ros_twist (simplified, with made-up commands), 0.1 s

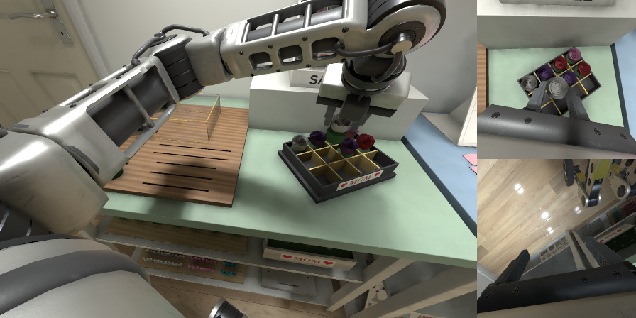R 221 -360 93, 0 0 -100, 0 100 0, 110. L 504 48 136, 49 6 -87, 12 -99 0, 39. Base. Head 32 42. Camera 111 44 342, 62 39 -68, 53 -85 0

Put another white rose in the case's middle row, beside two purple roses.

right_twist: {linear: {x: 0.000, y: 0.000, z: 0.000}, angular: {x: 0.00, y: 0.00, z: 0.00}}
right_gripper: {position: 0.110}
left_twist: {linear: {x: 0.004, y: -0.011, z: -0.002}, angular: {x: 0.00, y: 0.00, z: 0.00}}
left_gripper: {position: 0.030}
cmd_vel: {linear: {x: 0.000, y: 0.000}, angular: {z: 0.00}}
head: {pan: 0.00, tilt: 0.00}
